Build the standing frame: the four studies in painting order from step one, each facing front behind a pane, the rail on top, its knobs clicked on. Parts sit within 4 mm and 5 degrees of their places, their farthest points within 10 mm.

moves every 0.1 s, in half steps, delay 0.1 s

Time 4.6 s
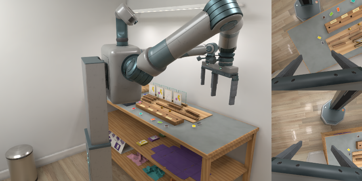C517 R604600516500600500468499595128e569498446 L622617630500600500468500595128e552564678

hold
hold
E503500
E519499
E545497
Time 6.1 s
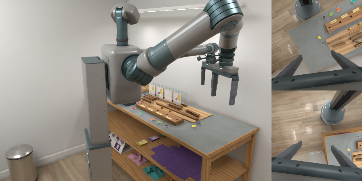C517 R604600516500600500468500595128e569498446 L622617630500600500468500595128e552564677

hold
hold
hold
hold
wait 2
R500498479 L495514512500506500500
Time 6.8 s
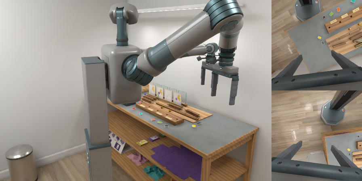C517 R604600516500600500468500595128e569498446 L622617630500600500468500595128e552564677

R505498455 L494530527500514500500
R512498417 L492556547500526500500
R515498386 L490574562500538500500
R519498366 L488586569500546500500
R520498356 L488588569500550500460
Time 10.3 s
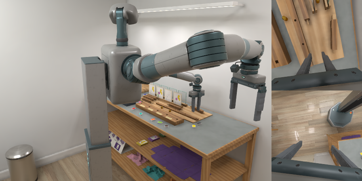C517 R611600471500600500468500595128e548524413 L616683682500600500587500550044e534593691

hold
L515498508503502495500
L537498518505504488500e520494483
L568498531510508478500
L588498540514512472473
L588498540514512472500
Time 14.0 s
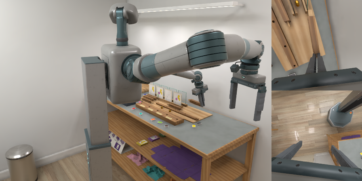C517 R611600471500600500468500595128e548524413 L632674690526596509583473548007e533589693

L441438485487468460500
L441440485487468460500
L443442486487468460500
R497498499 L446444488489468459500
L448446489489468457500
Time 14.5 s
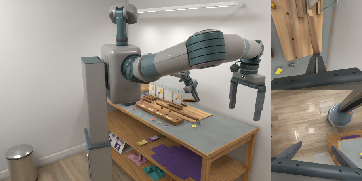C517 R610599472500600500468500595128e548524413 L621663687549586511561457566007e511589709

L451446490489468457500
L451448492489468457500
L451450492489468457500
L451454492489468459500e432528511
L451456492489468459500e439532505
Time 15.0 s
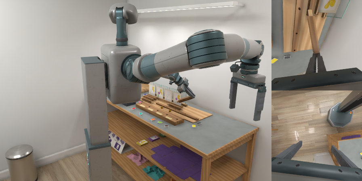C517 R610599472500600500468500595128e548524413 L611653685568571518531449580007e493593714

L452458494489468457500e445536498
L452462494489468457500
L448464495489466457500
L446466494489466457500
L439468494489466459500
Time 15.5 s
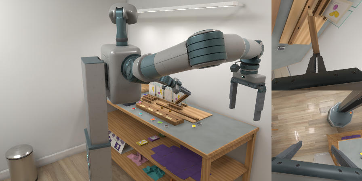C517 R611599472500600500468500595128e548524413 L602646684580552530499451587007e481600715

L437468492489466457500
L432470492491466457500
L430474490491468457500e466558473
L426478492491468459500e470558470
L424482492489466459500e473560467
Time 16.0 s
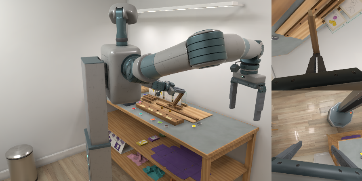C517 R611599472500600500468500595128e548524413 L590640682583531546467462586007e473611710

L420484492489466459500
L418488492489466457500
L412490492491466457500
L408492489491466459500e469568449
L404492488491468459500e469562449
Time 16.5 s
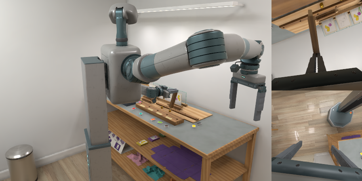C517 R611599471500600500468500595128e548524414 L574638681577512562440481578007e466623703

L405494486491470463500e462562445
L421502489493476471500e459556448
L443510493496484480500e461546456
L465522496
L483528499
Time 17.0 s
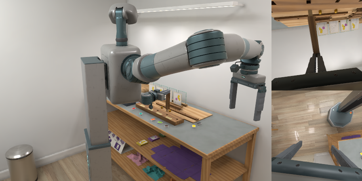C517 R610600471500600500468500595128e549523414 L559638678567501574426499567007e459634693

L492524500499498498500
hold
hold
hold
L498500501
hold
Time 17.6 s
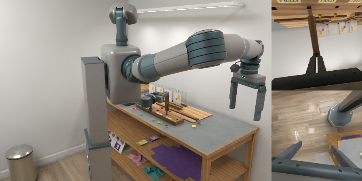C517 R611599471500600500468500595128e549524414 L558642678566500575425500566007e456637691

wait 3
L498504501
L498508501500502500500
L498512501
L498514501
L498514501
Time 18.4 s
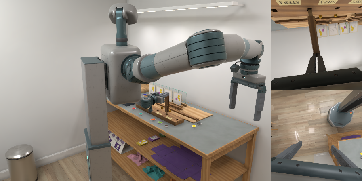C517 R611599471500600500468500595128e549524414 L558643678567500574426500567007e456637691

L498514501
L498514501
L498516501
L496518501
L496524501
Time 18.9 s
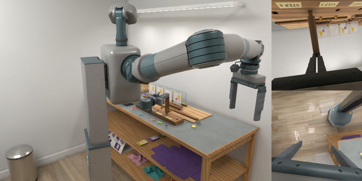C517 R610599471500600500468500595128e549523414 L558645678567499574426500567007e456637690

L498524501497500503500
L498526501
L498528501
L496530501
L496530499
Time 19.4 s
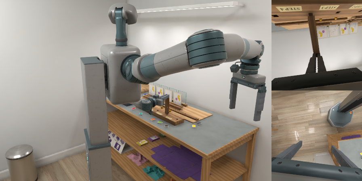C517 R610600471500600500468500595128e549523414 L558648678567499574426500567007e455638689

L496530499
L496530499e501500497
L496530501
L494530502
L494530502
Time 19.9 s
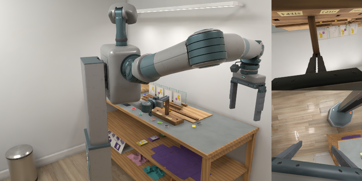C517 R610599471500600500468500595128e549523414 L558651678567498574426500567007e455638689

L494532502
L499500503500500500500
L498502501497500503500
hold
hold
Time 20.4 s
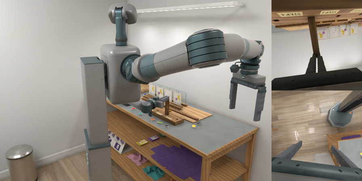C517 R611600471500600500468500595128e549523414 L558651678567498574426500567007e455638689

hold
hold
L495502497
L494502495497500503500
L494502494497500503515
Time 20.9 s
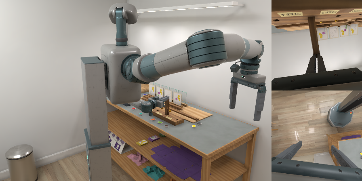C517 R611599471500600500468500595128e549523414 L558651678567499574426500567007e455638689

hold
L494502495
hold
L495498497
L487484492
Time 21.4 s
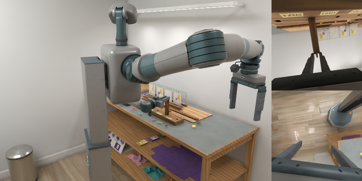C517 R611599471500600500468500595128e549523414 L558651677567500574426500567022e455638688

L477466486498500501500
L470452505492496500500
L467450535485492500522e471482513
L478466582477484499500
L489484619469480501500
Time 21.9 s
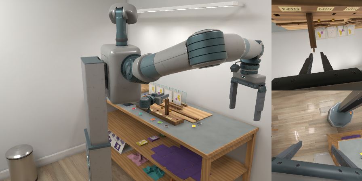C517 R611599471500600500468500595128e549523414 L554644679565504576424503565044e453637689

L496500642463476501500
L498506647458474500500e495434558
L489510640456472501500e495432556
L479510628454470502500e491432553
L467512617454470502500e485434547
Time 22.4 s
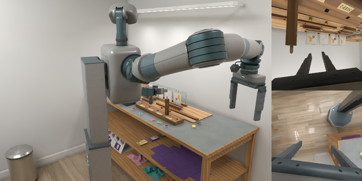C517 R611599472500600500468500595128e549523414 L553645705552525582415517549044e449626699

L462516606454470502500e480434544
L458520599454470502500
L456524595454472502500
L453528590455472504500
L452530586455472504500
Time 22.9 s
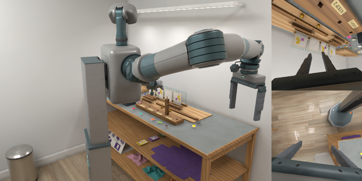C517 R611599472500600500468500595128e549523414 L546649726535550579407527524044e445613707

L452532580454470502500
L454532573453470502500e482442524
L454536569453470502500
L454536567454472502500
L452542567454472502500
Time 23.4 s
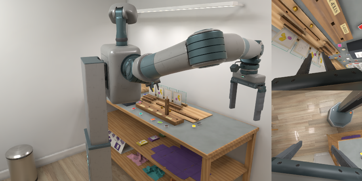C517 R610599472500600500468500595128e549523414 L537655742520574565404529496044e440601713

L452544567454472502500
L450548568454470502500
L450550568454470502500
L448554569454470502500
L447556571454472502500
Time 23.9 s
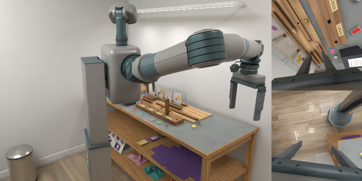C517 R610599472500600500468500595128e549523414 L528665755508591542407522470044e438596714

L449560577456472501500
L448560581457472503500
L452560582461474502500
L459558582463476501500
L465550576471480501500
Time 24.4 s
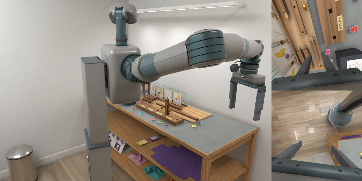C517 R610599472500600500468500595128e549523414 L518677771501599514415508448044e445600714

L472542563477484501500
L480530544486490502500
L489516524492494502500
hold
hold
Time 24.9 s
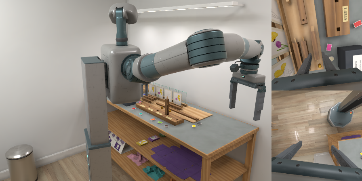C517 R611599472500600500468500595128e549523414 L514684781501600499420500440044e462604714

hold
hold
L497498499
L497506499
L497520499
L499532498
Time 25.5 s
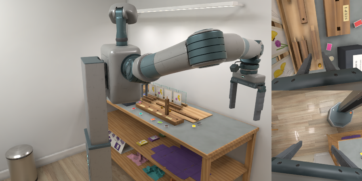C517 R610599472500600500468500595128e548523413 L514685782500600500420500440044e463604714

L499538498502500499500
L499538498
L499534498
L497524499
L499514498
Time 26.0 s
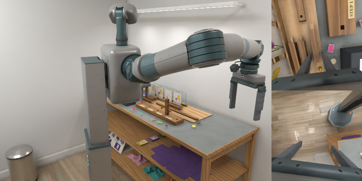C517 R610599472500600500468500595128e549523414 L514692782500600500420500440044e466607713

hold
L499500498
L499498498500500500460
L497498499500500500460
L499498498500500500460
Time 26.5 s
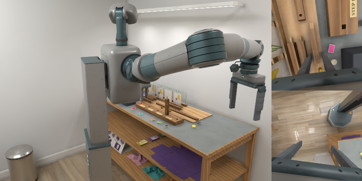C517 R610599472500600500468500595128e548523413 L514693782500600500420500440026e467607713

L497498499500500500490
L499486498500500500490
L499464496500500500490
L503434491504502499500
L511408476510506497500
L521390460518512497500e407458517
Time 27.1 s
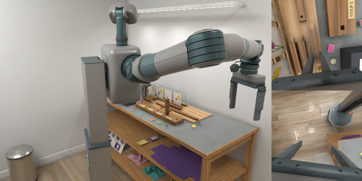C517 R611599472500600500468500595128e549523414 L514690781500600501420501440023e465606713

L533382444524518497500
L542380432530524495500
L550382424534528494500
L555386416537530492500
L559394408540530494500
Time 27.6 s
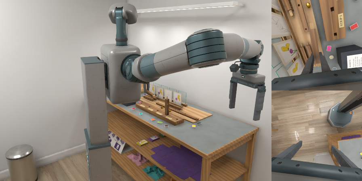C517 R610599472500600500468500595128e549523414 L520668772503598518414512451023e445596716

L561408406540530494500
L560426410540530494500
L554444418539530492500
L551460421539530492500
L550470424540532494500
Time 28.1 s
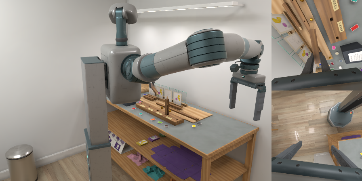C517 R610599472500600500468500595128e549523414 L532651755513590543407526474023e439588717

L552478419542532493500
L556482411542532493500
L559484406542530493500
L559486402542530493500
L559486400542530493500
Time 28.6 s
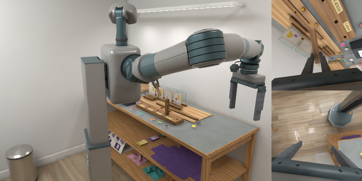C517 R610599472500600500468500595128e549523414 L542647739527574561406533503023e441596715

L558488396544532493500e538584467
L557486394543532491500e539582463
L556486392543532491500e540580460
L556486390542532493500e540582454
L553486387542530493500e540580452
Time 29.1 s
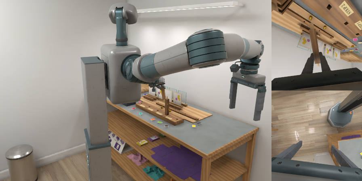C517 R610599472500600500468500595128e549523414 L554645720544553573411532532023e448613708

L552488383542530493500e538578448
L547488383544532493500e533570450
L540488387544532493500e524558455
L532492387542530493500e518552457
L528498380537528492500e519556448
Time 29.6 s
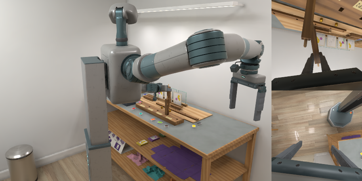C517 R611600471500600500468500595128e549523414 L564643697562529573421522557023e455628699

L527506366534526494500e526566437
L528514355534524494500e530570428
L528520355532524494500e533568425
L530522363530522495500e532558429
L529524384526520496500e530548440
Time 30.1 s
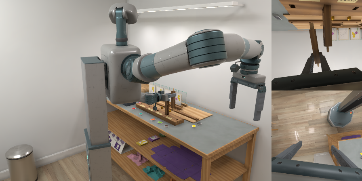C517 R611599471500600500468500595128e549523414 L570644672574509566433509574023e460640687

L522524418518514497500e524532455
L516528449e514520471
L507532475504504499500e507512483
L501532491e501506491
Le499504496
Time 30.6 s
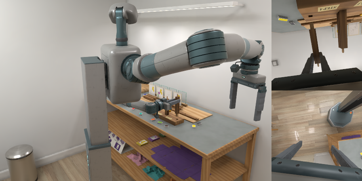C517 R611599471500600500468500595128e549523414 L575650655580500560440501580023e464647678

L498510501
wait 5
L497498503
hold
hold
hold
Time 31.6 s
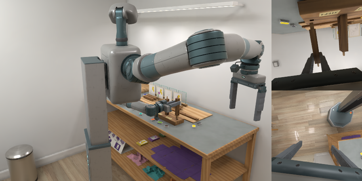C517 R611600471500600500468500595128e549523414 L575653655580500559441500580023e463648677

L499500503
L499504503502502499500
L499508503
L499508503503502501500
hold
L497504503
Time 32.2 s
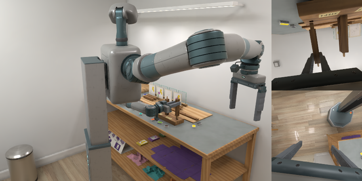C517 R611600471500600500468500595128e549523414 L575654655581500559441499581023e463647677

L496508501
L496512501
L498514501
L498514501
L498514501
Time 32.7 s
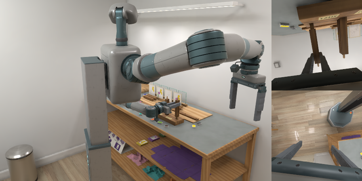C517 R611600471500600500468500595128e549523414 L575656655581500559441499581023e463647677

L498516501
L498520501
L499524503
L499526503
L499528503
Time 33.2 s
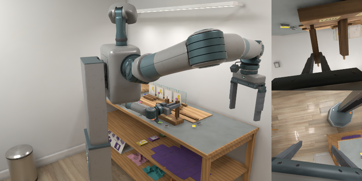C517 R610599471500600500468500595128e549523414 L575657655581498559441499581023e463648676

L497530503
L497528503
L497528503
L497528503
L495528504
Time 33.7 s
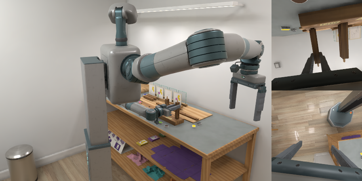C517 R610600471500600500468500595128e549523414 L575660655581498559441500581023e462648676

L495528504
L495530504
L495534504e502500499
L499500503499500503500
hold
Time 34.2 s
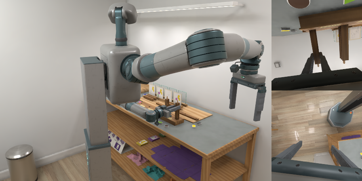C517 R610600471500600500468500595128e549523414 L575662655581496559441500581024e462649675

L498494501497500505500
hold
hold
hold
hold
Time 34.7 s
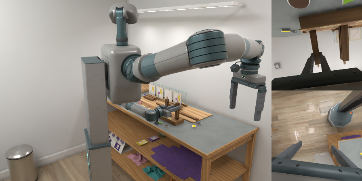C517 R611600471500600500468500595128e549523414 L576662655581499559441500581023e462649676

hold
hold
L496496501501500502500
L495496497501500502521
L493496498
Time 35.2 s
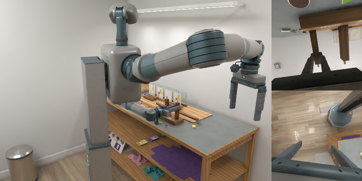C517 R611599471500600500468500595128e549523414 L575662655581499559441499581023e462648676

hold
hold
L496500499
L484488490
L472470484
